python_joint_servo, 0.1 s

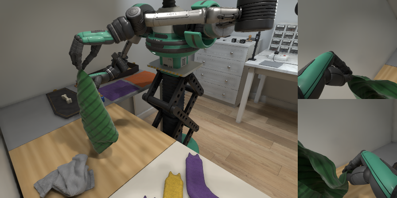R joints 25 25 -50 120 -27 -73 118, 521 -29 990, 67 48 -57, 68 -70 22, 0, tips 13 41 125, 20 51 126, 4 50 126, -13 47 121, -28 49 110. L joints 116 56 -106 116 49 -35 60, 562 82 1165, 45 -25 -86, -75 41 -51, 0, tips 14 -39 126, 20 -51 126, 5 -50 125, -13 -47 122, -28 -49 109. Torso joints 303. Base. Camera 772 616 1330, -59 -63 -50, -71 70 -5
right.servo_j([0.435, 0.440, -0.881, 2.087, -0.475, -1.276, 2.055])
right.gripper.move(0.000)
right.move_thumb(0.013, 0.041, 0.125)
right.move_index(0.020, 0.051, 0.126)
right.move_middle(0.004, 0.050, 0.126)
right.move_ring(-0.013, 0.047, 0.121)
right.move_little(-0.028, 0.049, 0.110)
left.servo_j([2.029, 0.984, -1.848, 2.030, 0.851, -0.602, 1.050])
left.gripper.move(0.000)
left.move_thumb(0.014, -0.039, 0.126)
left.move_index(0.020, -0.051, 0.126)
left.move_middle(0.005, -0.050, 0.125)
left.move_ring(-0.013, -0.047, 0.122)
left.move_little(-0.028, -0.049, 0.109)
torso.move(0.303)
base.move(0.000, 0.000, 0.000)

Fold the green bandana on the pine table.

right.servo_j([0.478, 0.514, -0.861, 2.141, -0.361, -1.267, 1.920])
right.move_thumb(0.017, 0.061, 0.117)
right.move_index(0.020, 0.039, 0.121)
right.move_middle(0.005, 0.044, 0.123)
left.servo_j([2.035, 1.002, -1.861, 2.039, 0.886, -0.595, 1.013])
left.move_thumb(0.017, -0.061, 0.117)
left.move_index(0.019, -0.039, 0.121)
left.move_middle(0.005, -0.045, 0.123)
left.move_ring(-0.013, -0.048, 0.122)
left.move_little(-0.028, -0.050, 0.109)
